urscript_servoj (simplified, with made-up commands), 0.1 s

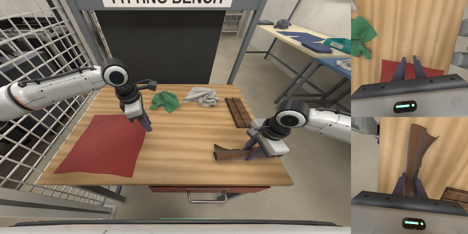R joints 69 71 -84 121 77 -82 -44, 363 -314 877, -1 0 -100, 100 8 -1, 26. L joints 81 39 -82 105 86 -84 -11, 459 118 956, 4 -17 -98, -97 -26 0, 25. Torso joints 402. Base. Head 0 49. Camera 148 0 1368, 66 0 -75, 0 -100 0
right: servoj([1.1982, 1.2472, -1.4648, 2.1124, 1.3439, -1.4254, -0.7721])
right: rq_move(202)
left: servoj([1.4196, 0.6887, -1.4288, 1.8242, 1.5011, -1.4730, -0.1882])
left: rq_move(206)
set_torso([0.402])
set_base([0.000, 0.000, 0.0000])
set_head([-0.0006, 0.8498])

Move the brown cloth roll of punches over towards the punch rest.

right: servoj([1.2062, 1.2490, -1.4572, 2.1155, 1.3543, -1.4365, -0.7731])
right: rq_move(217)
left: servoj([1.4195, 0.6898, -1.4287, 1.8256, 1.5010, -1.4727, -0.1880])
set_head([-0.0006, 0.8487])
